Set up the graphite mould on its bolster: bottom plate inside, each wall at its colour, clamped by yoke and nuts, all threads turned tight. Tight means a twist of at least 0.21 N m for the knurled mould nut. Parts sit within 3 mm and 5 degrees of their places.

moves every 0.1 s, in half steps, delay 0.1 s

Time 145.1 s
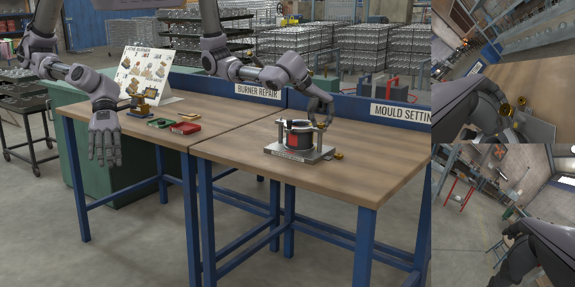C520 R433602512506596471522470407096t515488623i526605624m505606625r484606622l460602603e358543595 L584607594500600501400500504020t514470623i522434625m505437624r489460562l473462556e500559652

L500498498498604500500t506465484i498521493m500516493r500500497l500500498
L500498498498606500500t506468485i498519493m500515493r500499497l500499498
L498498498498606502500t505471487i499517494m500513494l500499498
L498500498498606502500t505474490i499515495m500512495r500499497l500499498
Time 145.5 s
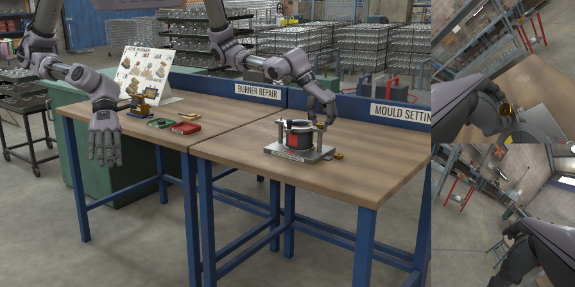C520 R433602512506596471522471407096t515488623i526605624m505606625r484606622l460602603e358543595 L584607594500600501430500571020t514470623i522434625m505436624r488459558l473461553e512550671

L498500498500606502500t505476491m500511495l500499498
L498500498500604502500t505477492i499514496m500510496r500499498
L498500498500604502500l500499499
L496498498498604502500i499513496r500499499
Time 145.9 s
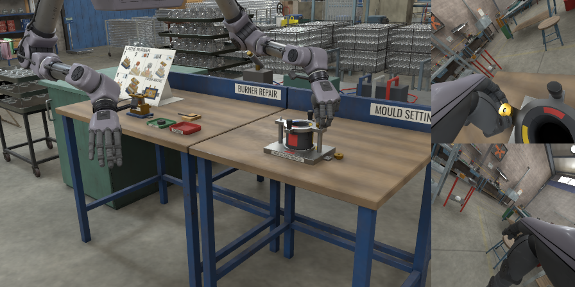C520 R433602512506596471522470407096t515488623i526605624m505606625r484606622l460602603e358543595 L584607594501600501496499600020t515471624i522434625m505437624r488458556l472460551e530541675

L496498498500608504500
L496500498500606504500t504474490i499515495
L496500498500610502500t503477492i499514496m500509496
L494498500500608502500t504475491m500510496
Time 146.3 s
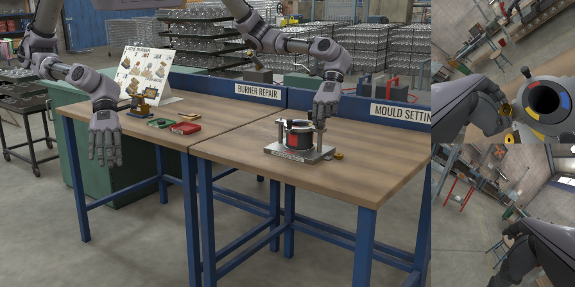C520 R433602512506595471522470407096t515488623i526605624m505606625r484606622l460602603e358543595 L584607594501600500566499575020t515471624i522434625m505437624r488457555l472460551e540543658

L496500500502606502500t504474490i499515495m500511495
L496500500502600502500
L496498500502564500500m500510496
hold
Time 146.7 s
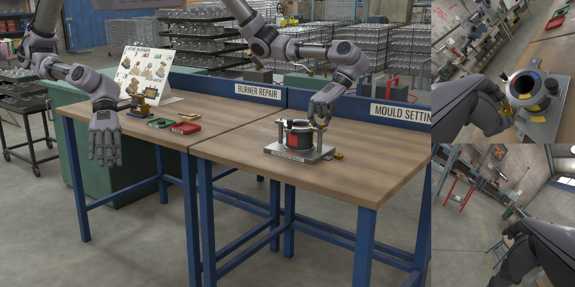C520 R433602512506595471522470407096t515488623i526605624m505606625r484606622l460602603e358543595 L584607593500600499598500520020t516471624i522434625m505438624r488457555l472460551e542545637

L496498502502506500500t503474490i499513496m500508496
hold
Lt503475491
Lt502481494i499509497m500506497
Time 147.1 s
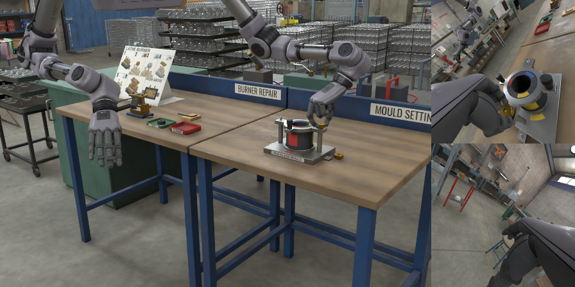C520 R433602512506595471522470407096t515488623i526605624m505606625r484606622l460602603e358543595 L584607594500600499599500517021t515472624i522434625m505438624r488457555l472460551e542545636

Lt501493498i500503499m500502499
Lt501500500i500499500m500499500
Lt501500500
Lt500499500i500499500m500499500
Lt500499499i500498500m500499500
Lt500501499i500496500m500496500
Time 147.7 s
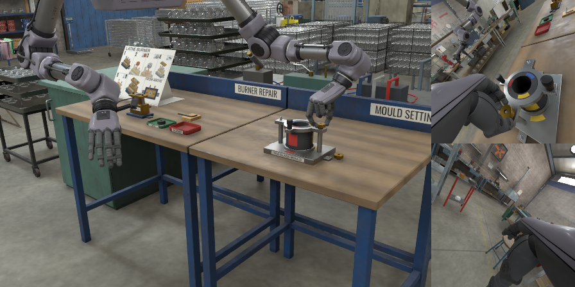C520 R433602512506595471522470407096t515488623i526605624m505606625r484606622l460602603e358543595 L584607594500600500598500517025t515475624i522433625m505436625r488457555l472460551e542545636

Lt500505499i501493500m500491500r500501503l500501502
Lt500506500i500495500r500501505l501502505
Lt500504500r500501506l501502506
Lt500501501m500498501r500501506l500501505
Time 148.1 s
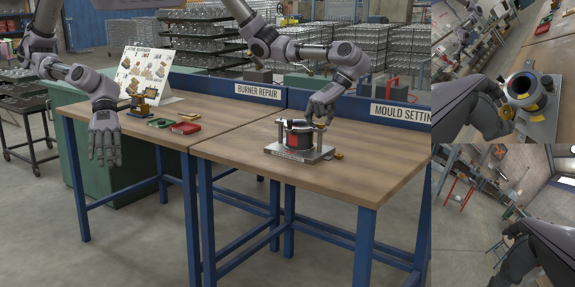C520 R433602512506595471522470407096t515488623i526605624m505606625r484606622l460602603e358543595 L583607594500600500598500518038t515480624i523427625m505428625r488458560l473462555e542545636

Lr500501505l500500504
Lr500501504
Lt500499500
L500496500
